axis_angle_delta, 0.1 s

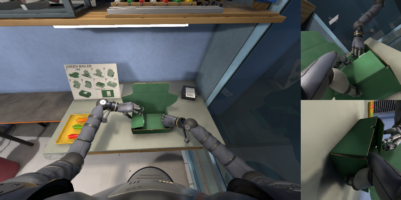R 493 -121 33, 68 -1 -73, -5 100 -6, 4, tips 16 35 124, 22 54 125, 5 54 125, -12 52 121, -28 62 109. L 486 97 108, 3 -49 -87, -4 87 -49, 79, tips 15 0 126, 20 -91 128, 4 -97 126, -12 -94 122, -28 -95 107. Base. Head 0 50. Camera 127 0 704, 64 0 -77, 0 -100 0

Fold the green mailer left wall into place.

right position: 0.0 0.0 0.0; rotation: 0.09 -0.91 -0.41 0.2; gripper: 0.0; thumb: 0.2 3.5 -1.8; index: -0.3 -1.9 -0.9; middle: 0.0 -0.5 -0.2; ring: 0.1 -0.8 -0.4; little: 0.0 0.0 0.0
left position: 0.0 -0.4 -0.3; rotation: 1.00 0.06 0.00 8.0; gripper: 7.7; thumb: 0.0 -0.2 0.0; index: 0.1 -0.4 -0.1; middle: 0.0 0.1 0.0; ring: 0.0 0.0 0.0; little: 0.0 0.0 0.0
base: 0.0 0.0 0.0
